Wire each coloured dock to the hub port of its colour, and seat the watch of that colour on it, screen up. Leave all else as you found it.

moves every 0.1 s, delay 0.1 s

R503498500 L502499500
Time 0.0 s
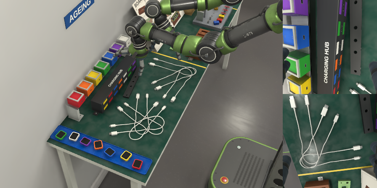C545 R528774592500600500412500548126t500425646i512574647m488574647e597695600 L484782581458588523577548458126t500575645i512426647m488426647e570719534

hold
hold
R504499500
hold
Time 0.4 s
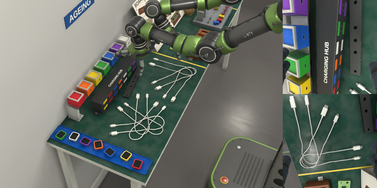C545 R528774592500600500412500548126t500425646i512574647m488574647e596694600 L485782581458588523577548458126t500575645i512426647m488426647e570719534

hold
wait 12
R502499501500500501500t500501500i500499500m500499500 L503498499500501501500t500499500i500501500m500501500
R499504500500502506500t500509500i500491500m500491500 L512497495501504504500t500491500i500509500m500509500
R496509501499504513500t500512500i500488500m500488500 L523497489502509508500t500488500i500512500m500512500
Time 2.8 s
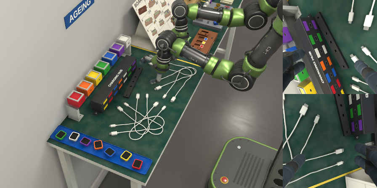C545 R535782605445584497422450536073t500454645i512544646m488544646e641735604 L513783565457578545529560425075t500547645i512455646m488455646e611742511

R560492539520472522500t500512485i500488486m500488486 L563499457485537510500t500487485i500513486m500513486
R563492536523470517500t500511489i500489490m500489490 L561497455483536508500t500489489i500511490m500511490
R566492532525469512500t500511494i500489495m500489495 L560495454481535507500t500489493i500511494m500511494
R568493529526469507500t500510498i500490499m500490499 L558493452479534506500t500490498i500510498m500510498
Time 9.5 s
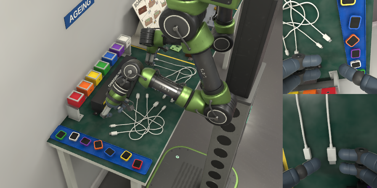C545 R515810618503600507462507408025t500478630i512521631m488521631e591743581 L472773495486598514431500427025t500522630i512479631m488479631e570734467

R503519498
R502517499
R501513500
R501509500
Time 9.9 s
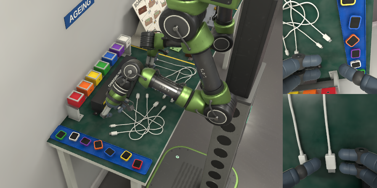C545 R516816618503600507461507408025t500478630i512521631m488521631e590743581 L472773495486598514431500427025t500522630i512479631m488479631e570734467

hold
R501503500
hold
Rt500504500i500497501m500497501
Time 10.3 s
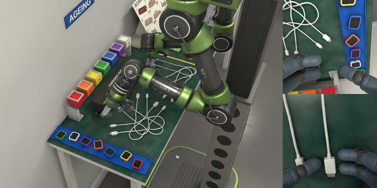C545 R516817617502600506461507408024t500478630i512520630m488520630e590743581 L472773495486598514431500427025t500522630i512479631m488479631e570734467

Rt500505500i500496501m500496501
R501502500500500499500t500505500
Rt500505500i500495501m500495501
Rt500505500i500495500m500495500
Rt500505500i500495500m500495500
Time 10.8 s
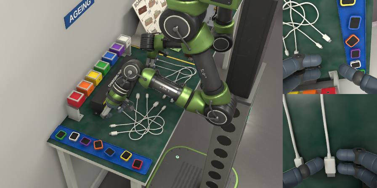C545 R516817617503600506461507408014t500484630i512516630m488516630e590743581 L472773495486598514431500427025t500522630i512479631m488479631e570734467

Rt500505500i500495500m500495500
Rt500499500i500495500m500501500
R501503500t500499500i500495500m500501500
Ri500495500
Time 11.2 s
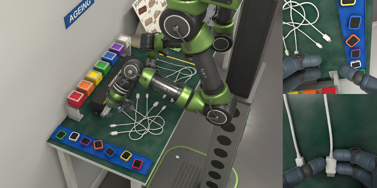C545 R516817617503600506461507408010t500486630i512512631m488515630e590743581 L472773495486598514431500427025t500522630i512479631m488479631e570734467

Rt500503499i500499499m500499500
Rt500505498i500499499m500497499
Ri500499499
hold
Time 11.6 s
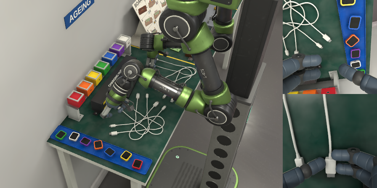C545 R516817617503600506461507408010t500486629i512511630m488515630e590743581 L472773495486598514431500427025t500522630i512479631m488479631e570734467

hold
R501497500i500497499
R502491499t500505498m500496499
R501482499
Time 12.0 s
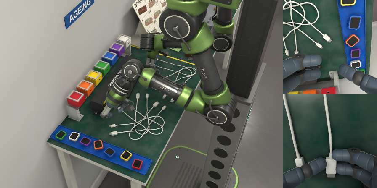C545 R516816617503600506461507408009t500487629i512511630m488515630e590743581 L472773495486598514431500427025t500522630i512479631m488479631e570734467

R500474498
R497466494
R493462486499499501500
R486468473499498501500
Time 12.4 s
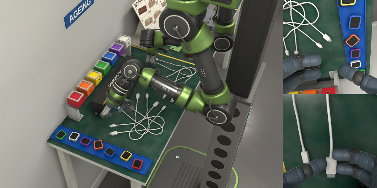C545 R515808616503600506461507408009t500487629i512511630m488515630e591743581 L472773495486598514431500427025t500522630i512479631m488479631e570734467

R479480462499498502500
R474496460499498502500
R473508465499498501500
R478517478
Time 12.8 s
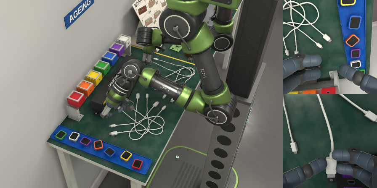C545 R508802605501600506463506407009t500487629i512511630m488515630e587743583 L472773495486598514431500427025t500522630i512479631m488479631e570734467

R483521490
R490516498
hold
R499503501
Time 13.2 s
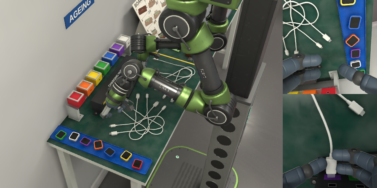C545 R503808601501600505464505407009t500487629i512511630m488515630e581744583 L472773495486598514431500427025t500522630i512479631m488479631e570734467

hold
hold
hold
R494499503495499501500
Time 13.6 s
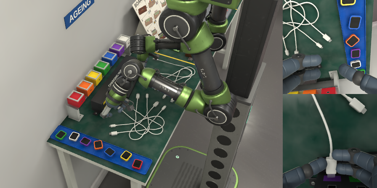C545 R503808601501600505464505407009t500487629i512511630m488515630e581744583 L472773495486598514431500427025t500522630i512479631m488479631e570734467

R488499506491498501500
R486499506491498501500
R490499505
hold
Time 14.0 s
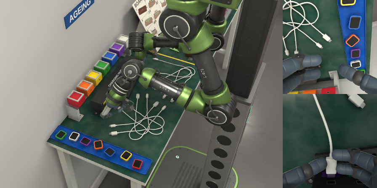C545 R499808603500600496466497406009t500487629i512511630m488515630e578744583 L472773495486598514431500427025t500522630i512479631m488479631e570734467

hold
hold
hold
R499500500
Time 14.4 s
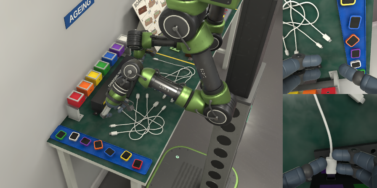C545 R498808603500600496466496406009t500487629i512511630m488515630e578744583 L472773495486598514431500427025t500522630i512479631m488479631e570734467

R497500501500501500500
R495501502
R494501503
hold
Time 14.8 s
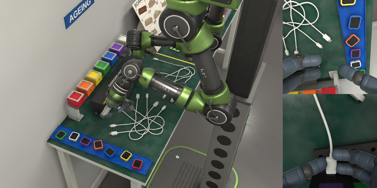C545 R497808604500600496465496406009t500487629i512511630m488515631e576744583 L472773495486598514431500427025t500522630i512479631m488479631e570734467

hold
R499499501500500500500
hold
hold
